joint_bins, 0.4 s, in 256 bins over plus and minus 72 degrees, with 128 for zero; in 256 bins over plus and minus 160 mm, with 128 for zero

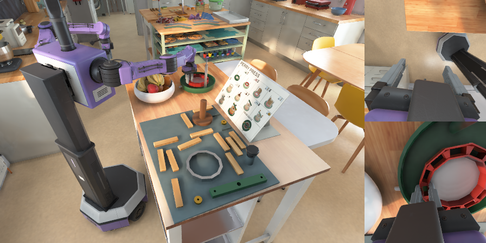R joints 86 33 80 48 -56 -94 -15, 656 -322 954, 1 0 -100, 85 -53 0, 19. L joints 110 59 76 118 -46 -107 43, 442 215 1081, 0 0 -100, -74 -67 0, 94. Torso joints 829. Base. Camera -505 -974 1674, 66 41 -64, 52 -86 -1

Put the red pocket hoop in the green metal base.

126 128 132 127 126 126 129 0 128 128 128 128 129 128 128 255 127 128 128 128
